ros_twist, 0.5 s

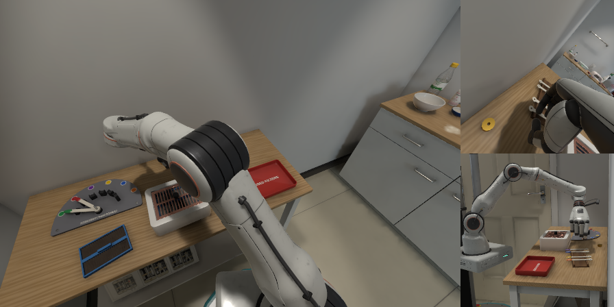R 586 338 56, 3 -4 -100, 49 -87 4, 3, tips 25 49 154, 25 84 157, 9 62 105, -14 57 94, -30 55 85. Base. Camera 23 153 671, 70 -4 -71, -6 -100 0

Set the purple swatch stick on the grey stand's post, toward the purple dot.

twist: {linear: {x: 0.027, y: -0.048, z: -0.032}, angular: {x: 0.01, y: 0.00, z: -0.06}}
gripper: {position: 0.003}
thumb: {thumb_x: 0.000, thumb_y: 0.000, thumb_z: 0.000}
index: {index_x: 0.000, index_y: 0.000, index_z: 0.000}
middle: {middle_x: 0.000, middle_y: 0.000, middle_z: 0.000}
ring: {ring_x: 0.000, ring_y: 0.000, ring_z: 0.000}
little: {little_x: 0.000, little_y: 0.000, little_z: 0.000}
cmd_vel: {linear: {x: 0.000, y: 0.000}, angular: {z: 0.000}}
